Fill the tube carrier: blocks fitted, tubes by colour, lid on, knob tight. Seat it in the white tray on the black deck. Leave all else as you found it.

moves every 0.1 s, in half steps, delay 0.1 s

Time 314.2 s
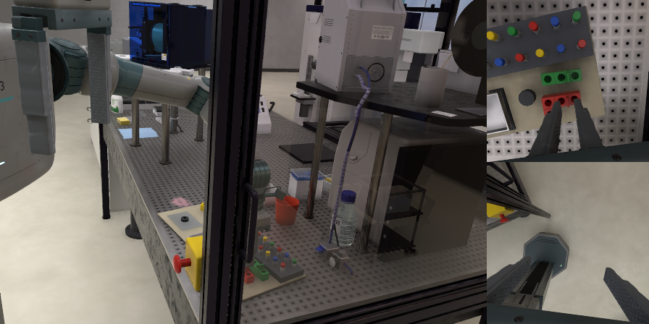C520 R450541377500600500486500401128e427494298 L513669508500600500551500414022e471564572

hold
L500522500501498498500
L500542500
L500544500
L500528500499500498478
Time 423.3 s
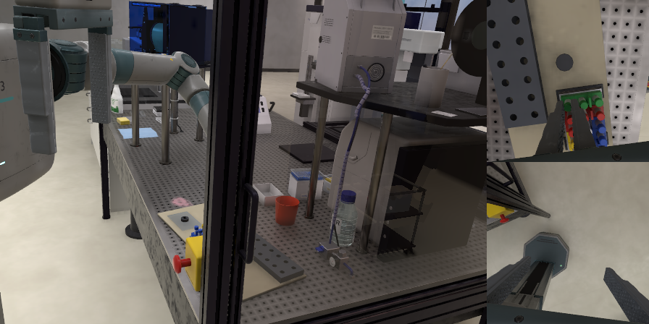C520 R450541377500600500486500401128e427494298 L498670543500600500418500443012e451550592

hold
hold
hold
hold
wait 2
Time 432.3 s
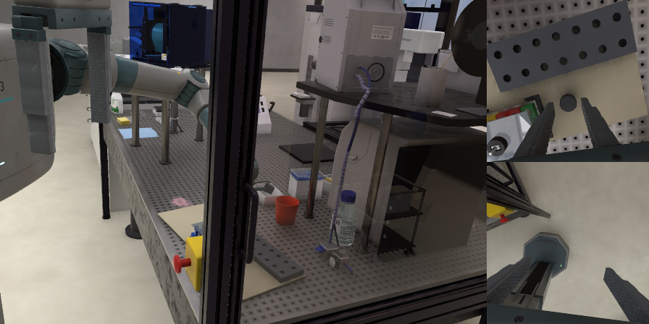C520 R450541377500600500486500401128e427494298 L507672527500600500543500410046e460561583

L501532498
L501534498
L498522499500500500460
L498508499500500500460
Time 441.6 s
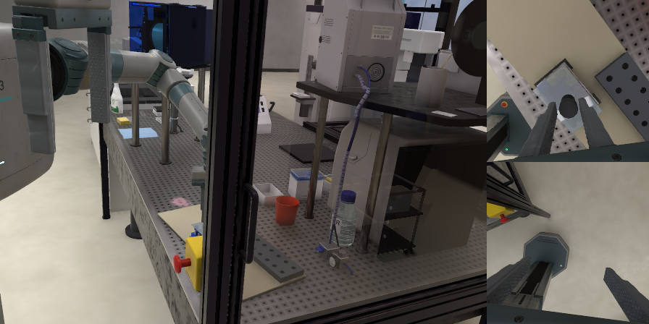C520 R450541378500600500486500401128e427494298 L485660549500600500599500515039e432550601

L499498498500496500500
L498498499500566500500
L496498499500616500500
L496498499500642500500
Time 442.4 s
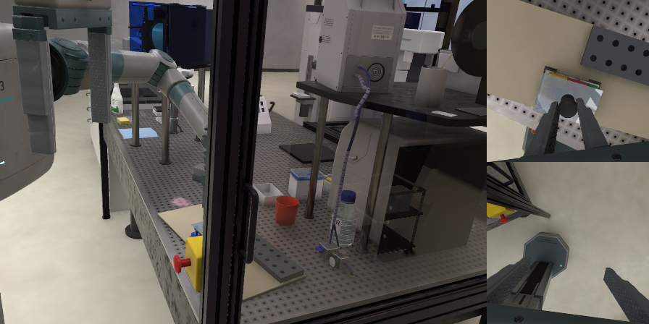C520 R450541377500600500486500401128e427494298 L486660549500600500580500440030e432550601

L496498499502658499500
L498498499502658499500
L498500499500658500500e509496497
L498500499500658500500
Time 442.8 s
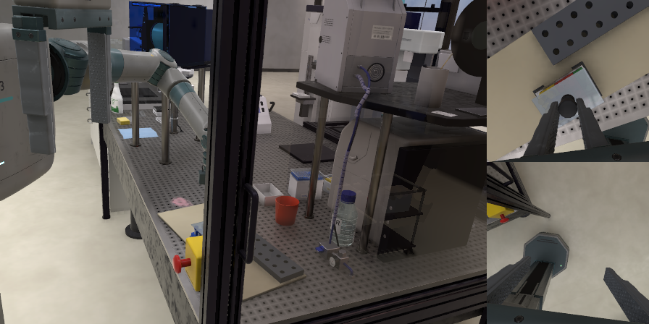C520 R450541377500600500486500401128e427494298 L485660549500600500509500400030e432550601

L498498499500658500500
L498498499501656498500
L498498499501656498500
L498498499501656498500
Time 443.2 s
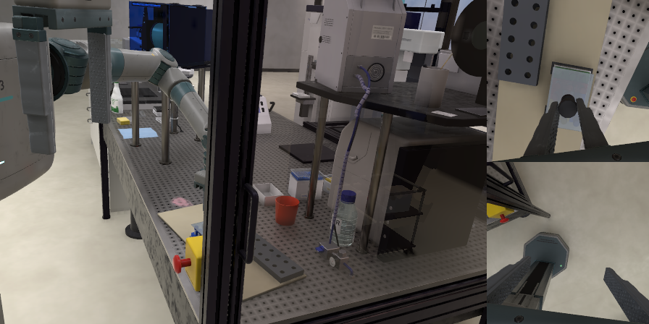C520 R450541377500600500486500401128e427493298 L486660549500600500432500427030e433549601

L498498499501658498500e507496498
L498498499501658498500
L498498499501658498500
L498498499501658498500
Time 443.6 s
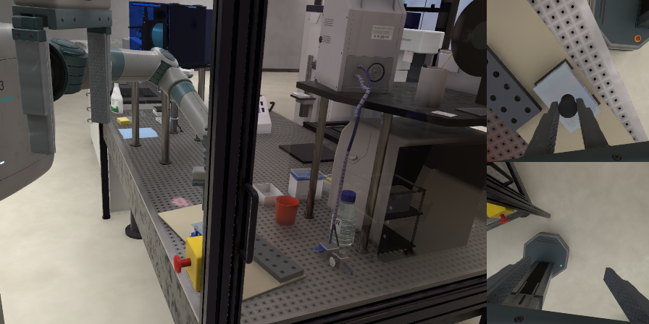C520 R450541377500600500486500401128e427494298 L486660549500600500401500513030e434548601

L498498499501658498500
L498498499501658498500e507494498
L498498499501658498500
L498498499501656498500
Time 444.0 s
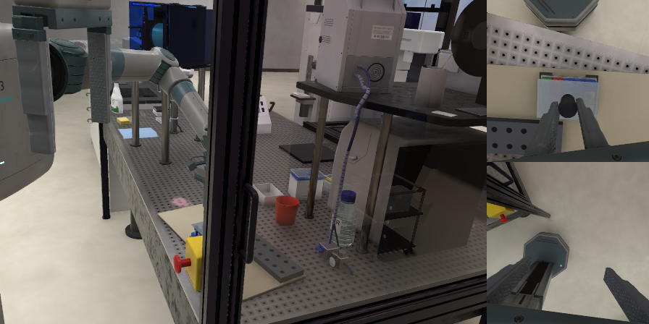C520 R450541377500600500486500401128e427494298 L485660549500600500444500583030e434548600

L498498499501656498500
L498498499501656498500
L498498499501658498500
L498498499500636500500e507496498
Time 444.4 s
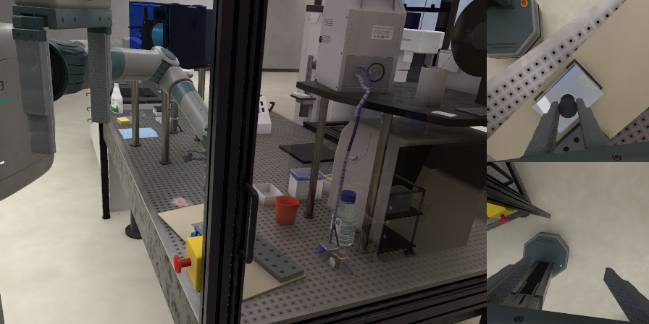C520 R450541377500600500486500401128e427494298 L485660549500600500524500597030e434548600

L498498499500592500500
hold
L498498499500520500500
hold
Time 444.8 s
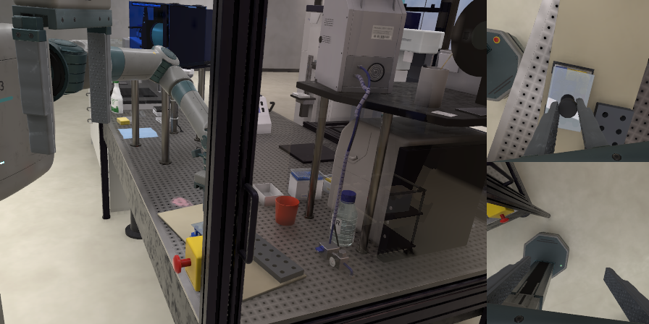C520 R450541377500600500486500401128e427494298 L485660549500600500560500580030e434547600

hold
hold
hold
L498498499500454500510
L498498499500406500508
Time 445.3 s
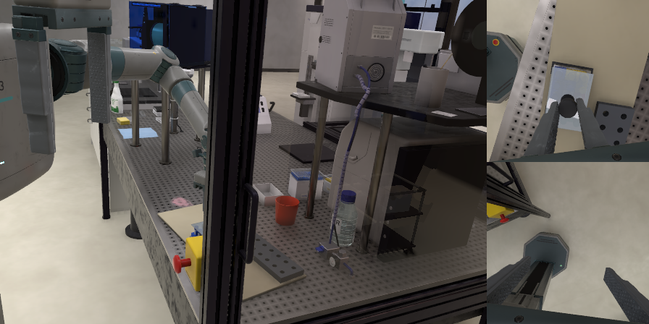C520 R450541377500600500486500401128e427494298 L485660549500600500561500579030e434547600

L496498499500368500500
L496498499500352500500e505502497
L499498498500346500500
L499498498500344500500
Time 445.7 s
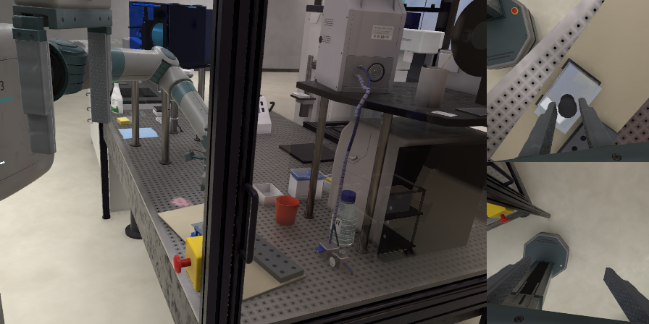C520 R450541378500600500486500401128e427494298 L485660549500600500509500600038e434548600

L499498498500342500500
L498498499500342500500
L498496499501342498500
L498496499501342498500e499498502
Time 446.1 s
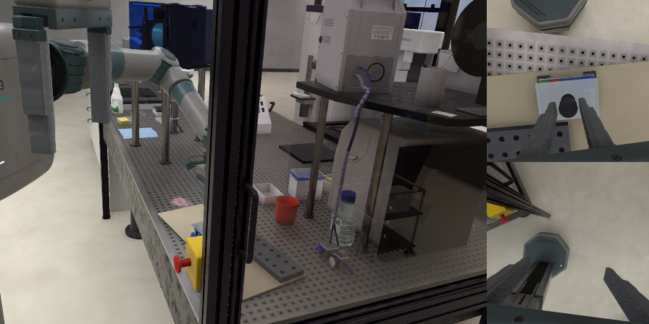C520 R450541377500600500486500401128e427494298 L486660549500600500431500573038e434548600

L496498499500344500500
L498498499498344499500
L496498499498342499500
L498498499500342500500
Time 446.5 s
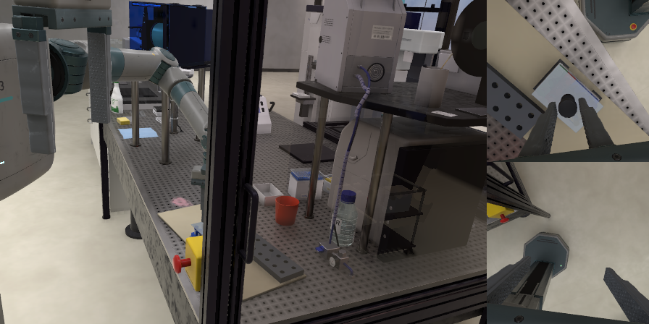C520 R450541377500600500486500401128e427494298 L485660549500600500400500497038e434548601

L496498499500342500500
L499498498500344500500
L499498498498344499500e502502499
L499498498498342499500
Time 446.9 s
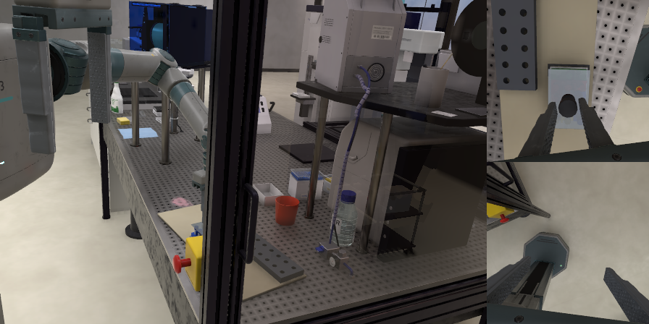C520 R450541377500600500486500401128e427494298 L485660549500600500444500417038e433549601

L498498499498342499500
L498498499500342500500
L496498499500342500500
L496498499500344500500
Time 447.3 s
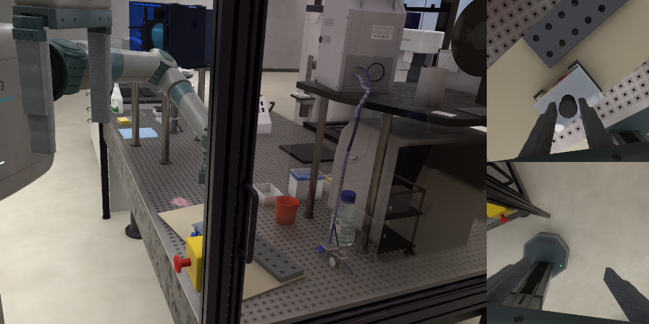C520 R450541377500600500486500401128e427494298 L486660549500600500515500401038e433550601

L497496497498344499500e502500499
L498496499498344499500
L499496498498342499500
L498498499498342499500
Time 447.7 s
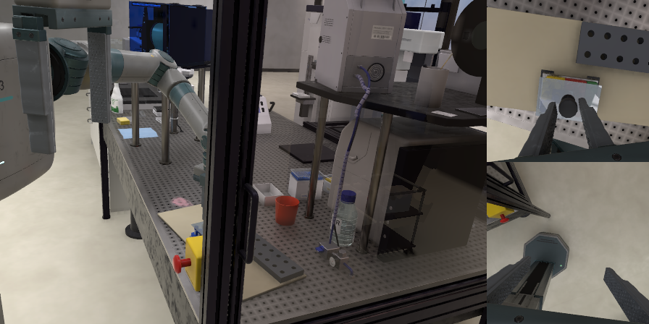C520 R450541377500600500486500401128e427493298 L485660549500600500583500445038e432550601

L498498499500344500500
L496498499500376500500
L498498499500424500462
L497498497500496500500
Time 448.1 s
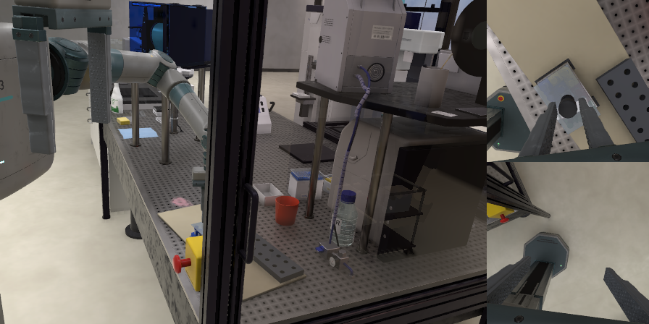C520 R450541377500600500486500401128e427493298 L486660549500600500597500523038e432551601

L499498498500566500500e507498498
L499498498500616500500
L499498498500642500500
L499498498500652500500
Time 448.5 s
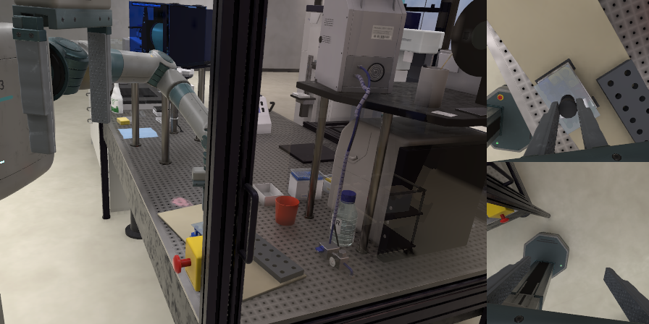C520 R450541378500600500486500401128e427493298 L486660549500600500600500508030e432550601

L496498499500654500500e507496498
L496500499500656500500
L496500499500658500500
L496500499500658500500
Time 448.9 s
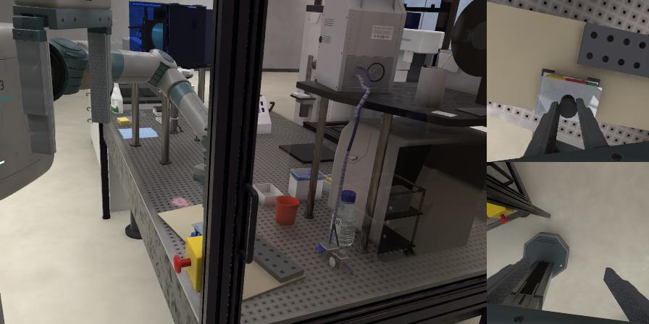C520 R450541377500600500486500401128e427494298 L486660549500600500566500425030e433550601

L496498499501658498500
L496498499501656498500e507494498
L496498499501656498500
L498500499502658499500
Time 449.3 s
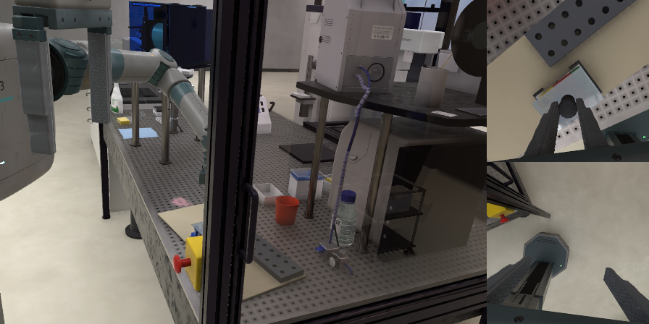C520 R450541377500600500486500401128e427494298 L486660549500600500499500400030e433549601

L498500499502658499500
L498500501502658499500
L498498501502658499500
L498498501502658499500
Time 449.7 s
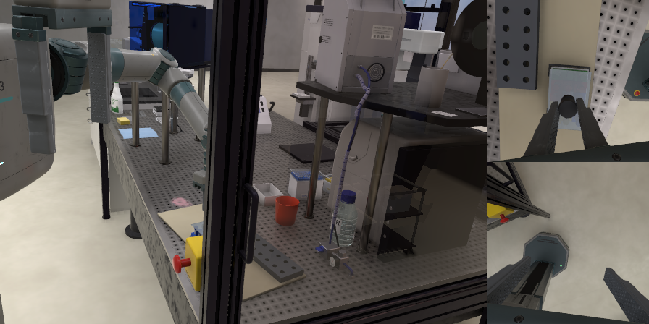C520 R450541377500600500486500401128e427494298 L486660549500600499424500435030e433549601

L498498501502658499500e507496498
L498500501502656499500
L498500501502656499500
L498500499501656498500
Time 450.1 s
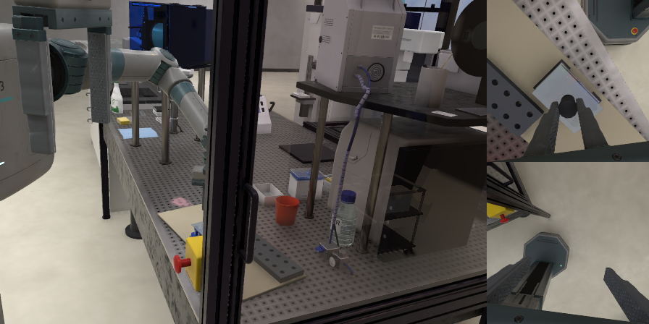C520 R450541377500600500486500401128e427494298 L485660549500600499401500513030e434548601

L498500499501658498500
L498500499501658498500e509494497
L498500499501658498500
L498498499501658498500
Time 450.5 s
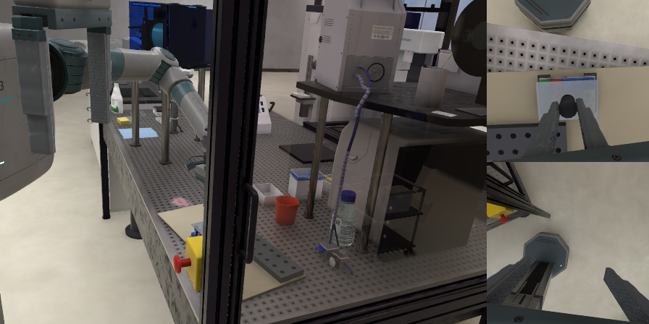C520 R450541377500600500486500401128e427494298 L485660549499600500444500583030e434548600

L498498499501658498500
L498498499501658498500
L498498499501636498500
L498498499500592500500
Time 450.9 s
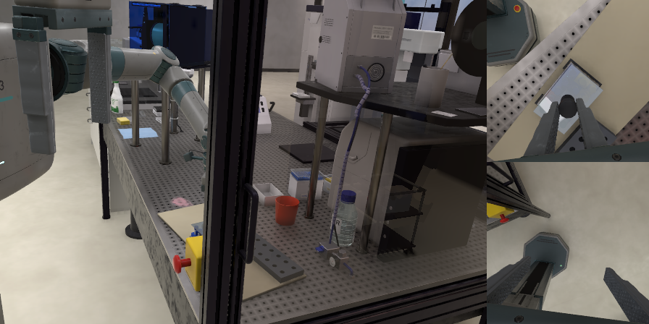C520 R450541377500600500486500401128e427494298 L485660549500600500525500597030e434547600

hold
hold
L499498498
hold
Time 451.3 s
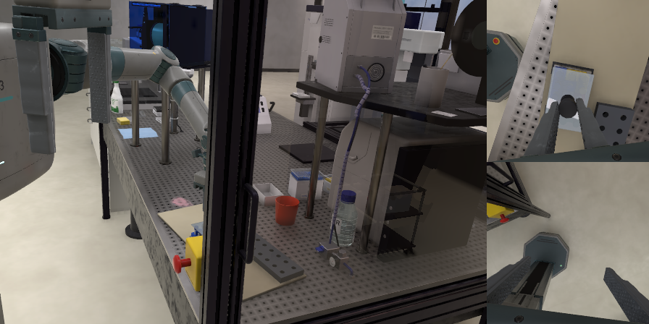C520 R450541377500600500486500401128e427494298 L485660549500600500560500580030e434547600

hold
L499498498500454500510
L499498498500406500508e507498498
L499498498500368500500
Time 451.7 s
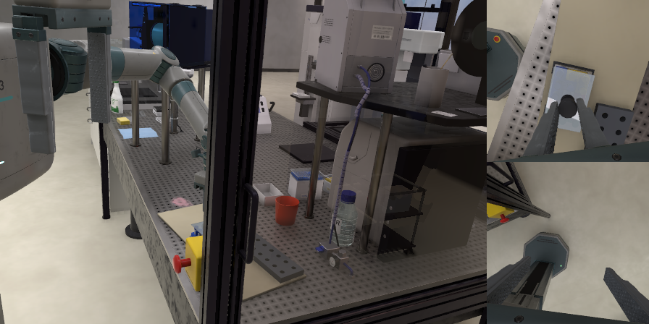C520 R450541378500600500486500401128e427494298 L486660549500600500552500585040e434547600

L498498499500352500500
L498498499500346500500
L498498499500344500500
L496498499500344500500
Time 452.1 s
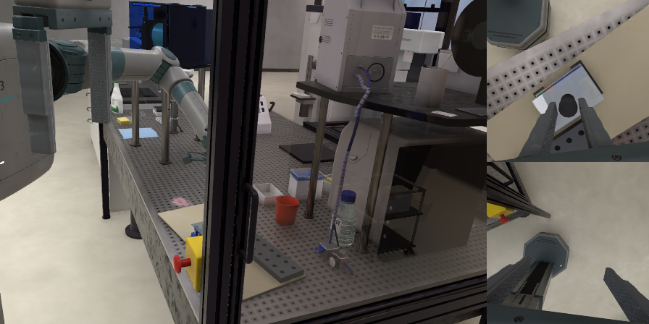C520 R450541377500600500486500401128e427494298 L486660549500600500477500597038e434548600

L498498499501342498500
L496498499500342500500e502498501
L498498499500342500500
L498498499498342499500
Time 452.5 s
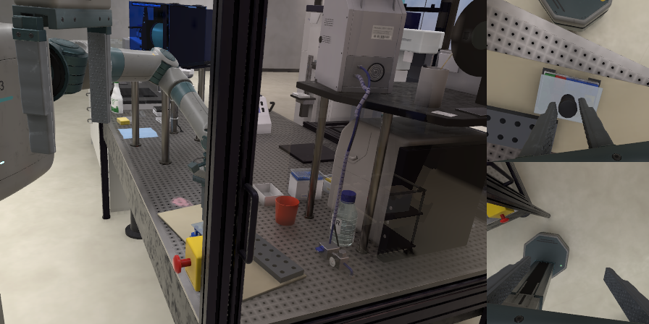C520 R450541377500600500486500401128e427494298 L485660549500600500412500548038e434548601

L498498499500344500500
L496498499500344500500
L498496499500344500500
L498498499500342500500
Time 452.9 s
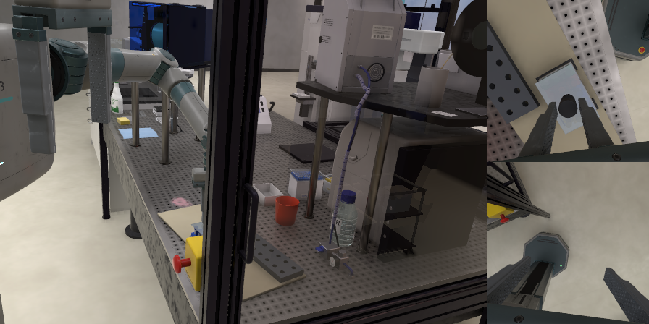C520 R450541377500600500486500401128e427494298 L485660549500600500406500466038e433549601

L499498498500342500500e502500501
L499498498500342500500
L499498498498342499500
L499498498498342499500
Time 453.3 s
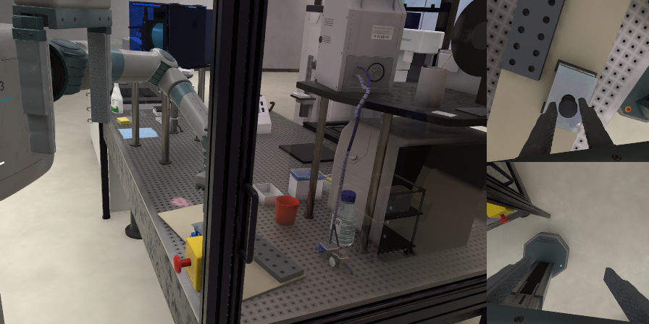C520 R450541377500600500486500401128e427494298 L486660549500600500473500404038e433549601

L496498499498342499500
L496496499500344500500
L496498499500344500500e504498499
L498498499500344500500
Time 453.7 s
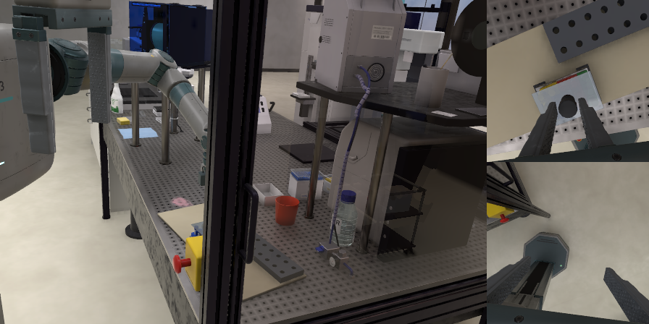C520 R450541378500600500486500401128e427494298 L485660549500600500545500411038e432550601

L498498499500342500500
L499498498498342499500
L497498497498342499500
L498498499498344499500
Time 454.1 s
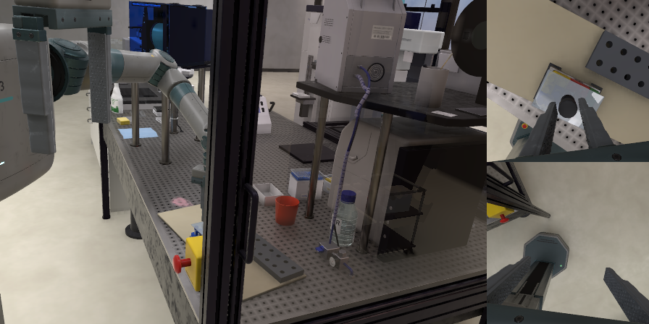C520 R450541377500600500486500401128e427494298 L486660549500600500597500474038e433550601

L496498499500376500500
L498496499500424500462
L498498499500496500500
L499498498500566500500
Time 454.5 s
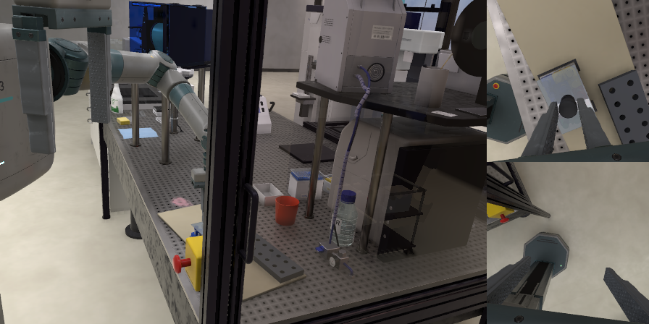C520 R450541378500600500486500401128e427494298 L485660549500600500594500534030e432551601

L499498498500616500500e507496498
L499498498501642498500
L499498498501652498500
L498498499501656498500
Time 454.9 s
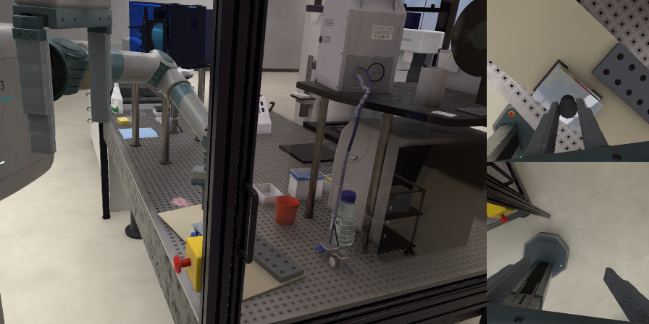C520 R450541378500600500486500401128e427494298 L486660549500600500598500478030e432550601

L496498499501658498500
L496498499501658498500e507494498
L496498499501658498500
L498498499501656498500
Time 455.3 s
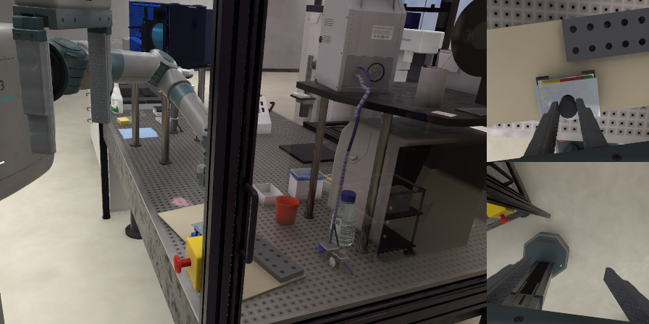C520 R450541377500600500486500401128e427494298 L486660549500600500549500413030e433550601

L498498499500656500500
L498498499502656501500
L498498499502658499500
L498498499501658498500
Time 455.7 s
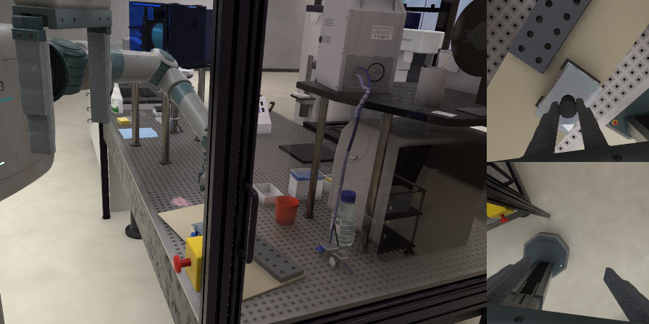C520 R450541377500600500486500401128e427494298 L485660549500600500468500405030e433549601

L498498499501658498500e507494498
L498498499501658498500
L498498499501658498500
L498498499501658498500
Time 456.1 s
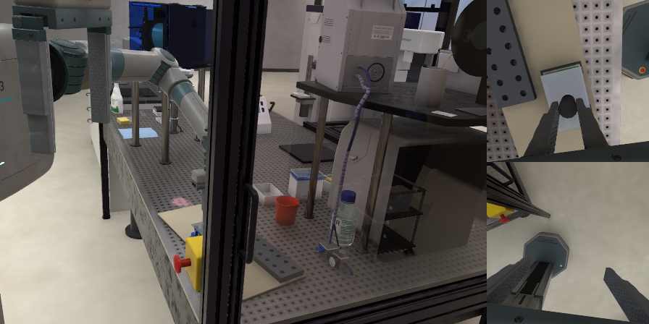C520 R450541377500600500486500401128e427494298 L485660549500600500408500462030e434549601

L498498501501656498500
L498498501501656498500
L498498499501656498500e507494498
L498498499501658498500
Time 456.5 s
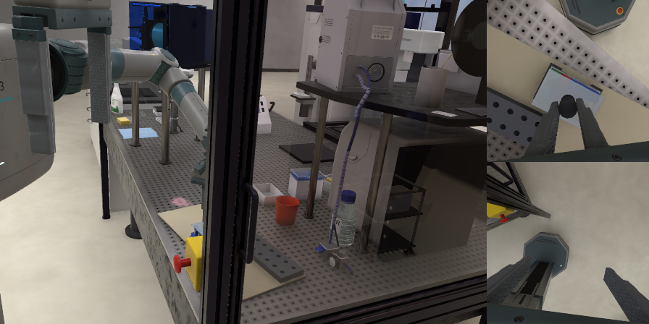C520 R450541377500600500486500401128e427494298 L485660549499600500410500543030e434549601

L500498500501658498500
L498498499501658498500
L498498499501658498500
L498498499501658498500
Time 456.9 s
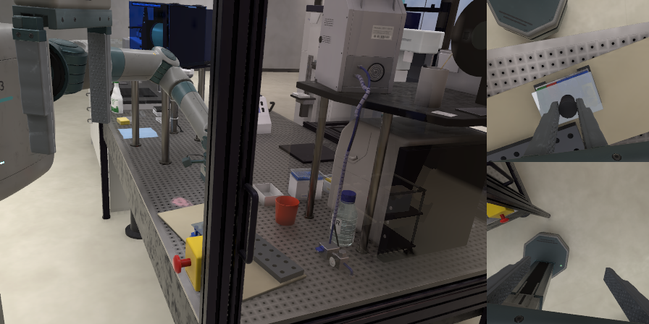C520 R450541377500600500486500401128e427494298 L485660549499600500472500596030e434548600

L498498499501658498500e504494499
L498498499501636498500
L498498499501592498500
hold
